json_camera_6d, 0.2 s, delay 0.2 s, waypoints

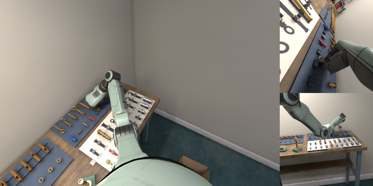R -297 86 882, -32 42 85, -69 52 -51, 0, tips 19 44 149, 22 67 151, 8 54 76, -13 52 68. Base. Camera 752, 0 -65 -76
{"arm": {"position": [-0.297, 0.086, 0.882], "rotation": [0.654, 0.746, -0.128, -0.688, 0.515, -0.511], "gripper": 0.000, "thumb": [0.019, 0.044, 0.149], "index": [0.022, 0.067, 0.151], "middle": [0.008, 0.054, 0.076], "ring": [-0.013, 0.052, 0.068]}, "base": [0.000, 0.000, 0.000]}

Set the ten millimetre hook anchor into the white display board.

{"arm": {"position": [-0.297, 0.081, 0.876], "rotation": [0.655, 0.745, -0.126, -0.688, 0.519, -0.507], "gripper": 0.000, "thumb": [0.021, 0.057, 0.145], "index": [0.024, 0.054, 0.146], "middle": [0.008, 0.054, 0.076], "ring": [-0.013, 0.052, 0.068]}, "base": [0.000, 0.000, 0.000]}
